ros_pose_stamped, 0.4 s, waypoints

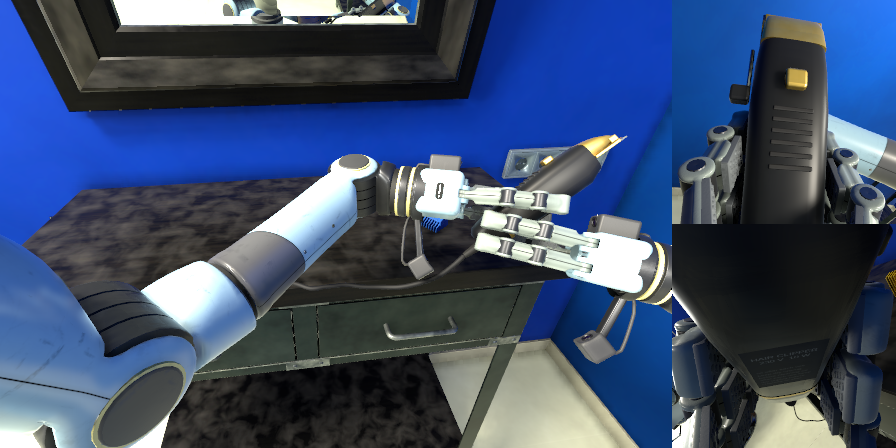R 516 115 138, -23 97 4, 80 21 -57, 36. L 554 62 173, 31 -95 4, -79 -23 57, 43. Camera 143 54 362, 67 51 -54, 60 -80 0
right_pose: {position: {x: 0.5157, y: 0.1151, z: 0.1382}, orientation: {x: -0.571, y: -0.393, z: -0.257, w: 0.673}}
right_gripper: {position: 0.0362}
left_pose: {position: {x: 0.5544, y: 0.0624, z: 0.1727}, orientation: {x: 0.656, y: -0.218, z: 0.432, w: 0.579}}
left_gripper: {position: 0.0430}

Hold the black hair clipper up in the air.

right_pose: {position: {x: 0.5150, y: 0.1031, z: 0.1360}, orientation: {x: -0.581, y: -0.422, z: -0.225, w: 0.659}}
right_gripper: {position: 0.0003}
left_pose: {position: {x: 0.5540, y: 0.0624, z: 0.1751}, orientation: {x: 0.694, y: -0.280, z: 0.364, w: 0.554}}
left_gripper: {position: 0.0340}
